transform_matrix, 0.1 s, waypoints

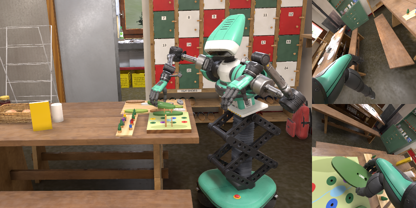R 522 -62 142, -1 -1 -100, 87 49 -1, 63, tips 15 9 124, 21 88 125, 4 86 125, -13 85 122, -28 82 109. L 374 544 285, -1 0 -100, -100 0 1, 96, tips 15 12 123, 21 -106 124, 4 -106 125, -13 -107 122, -28 -104 102. Base. Camera 1088 1705 693, -28 -92 -29, -95 30 -3
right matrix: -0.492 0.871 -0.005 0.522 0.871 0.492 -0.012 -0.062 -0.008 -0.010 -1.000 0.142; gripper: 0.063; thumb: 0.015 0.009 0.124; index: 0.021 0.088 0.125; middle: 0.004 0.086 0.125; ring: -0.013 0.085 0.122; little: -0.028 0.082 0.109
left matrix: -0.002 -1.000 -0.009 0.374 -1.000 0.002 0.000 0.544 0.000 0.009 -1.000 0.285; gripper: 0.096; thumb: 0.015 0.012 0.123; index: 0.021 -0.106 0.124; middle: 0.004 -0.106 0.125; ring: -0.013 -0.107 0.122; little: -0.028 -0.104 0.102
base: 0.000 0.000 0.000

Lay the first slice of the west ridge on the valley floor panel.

right matrix: -0.759 0.651 -0.001 0.518 0.651 0.759 -0.001 -0.010 0.000 -0.001 -1.000 0.143; gripper: 0.047; thumb: 0.016 0.038 0.119; index: 0.021 0.069 0.124; middle: 0.004 0.078 0.124; ring: -0.012 0.082 0.122
left matrix: -0.001 -1.000 0.000 0.374 -1.000 0.001 -0.001 0.544 0.001 0.000 -1.000 0.285
base: 0.000 0.000 0.001
